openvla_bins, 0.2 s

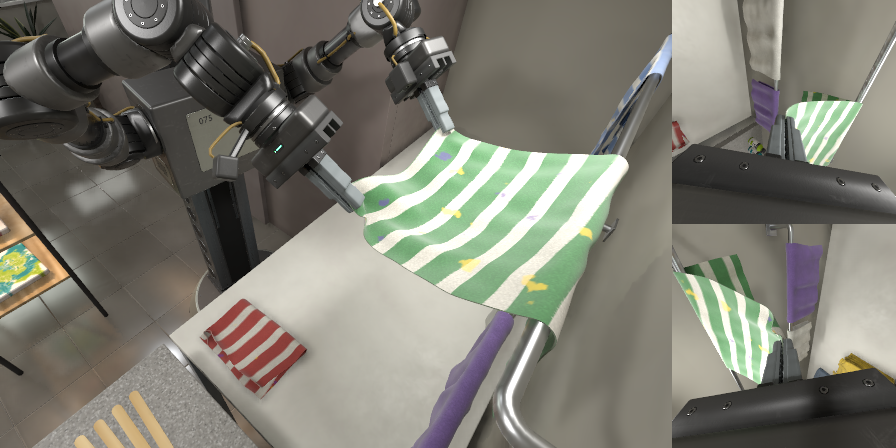R 19 -31 447, 71 66 26, -60 37 71, 2. L 175 -160 579, 43 90 1, 39 -18 -90, 2. Base. Camera 1649, 4 -70 -72

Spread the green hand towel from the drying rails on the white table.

122 116 138 131 120 130 0 122 116 138 135 124 130 0 128 128 128
